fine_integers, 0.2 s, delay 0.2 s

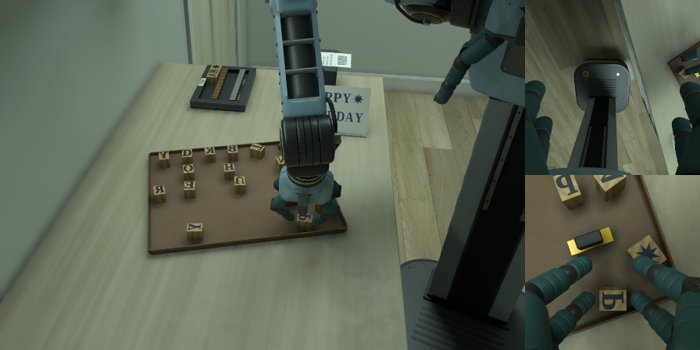R 380 -326 37, -40 -13 -91, -32 95 0, 34, tips 19 -25 131, 19 25 131, -19 25 131, -19 -25 131. L 404 -80 326, 0 0 -100, 0 -100 0, 112, tips 19 66 131, 19 -66 131, -19 -66 131, -19 66 131. Base. Camera 1010 -82 629, -70 -37 -61, -47 88 1
37966,-32615,3716,4345,-26740,928,3364,1865,-2480,13077,1857,2504,13122,-1857,2491,13118,-1857,-2500,13082,40395,-7987,32639,-31396,-3,26,11170,1856,6610,13104,1857,-6607,13105,-1857,-6607,13104,-1857,6614,13101,0,0,0

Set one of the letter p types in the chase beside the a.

37973,-32612,3716,4349,-26743,928,2074,1865,-1796,13077,1857,1797,13121,-1857,1779,13119,-1857,-1860,13081,40409,-7994,32631,-31406,-3,13,11170,1856,6611,13104,1857,-6607,13105,-1857,-6607,13104,-1857,6614,13101,7,14,-1
